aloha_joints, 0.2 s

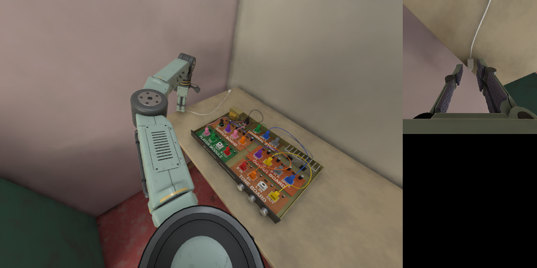R joints -29 99 103 49 86 90 76, 907 116 31, 0 19 -98, -100 6 1, 30. Torso joints 621. Base. Camera 235 0 548, 67 0 -75, 0 -100 0
[-0.513, 1.723, 1.791, 0.847, 1.497, 1.570, 1.322, 0.25, 0.621, 0.000, 0.000, 0.000]

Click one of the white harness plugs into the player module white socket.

[-0.516, 1.723, 1.793, 0.857, 1.500, 1.566, 1.313, 0.00, 0.621, 0.000, 0.000, 0.000]
